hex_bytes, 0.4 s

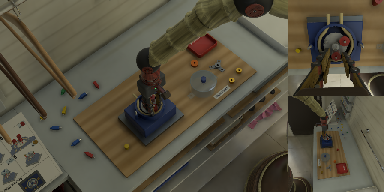R -56 1432 876, 1 100 0, 75 -1 66, 32. Camera 1563, -5 84 54, 100 7 0

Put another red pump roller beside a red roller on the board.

807802801800800800DE6
